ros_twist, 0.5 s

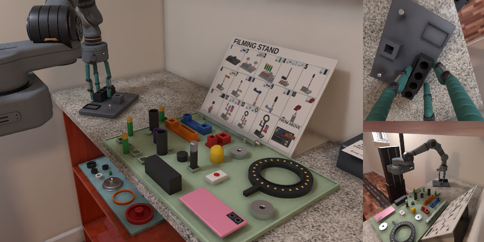R 444 403 921, 1 0 -100, -95 -30 -1, 59. Camera -2 -810 1386, 52 74 -43, 82 -57 -1

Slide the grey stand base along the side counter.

twist: {linear: {x: -0.044, y: -0.020, z: 0.000}, angular: {x: 0.01, y: 0.00, z: 0.64}}
gripper: {position: 0.043}
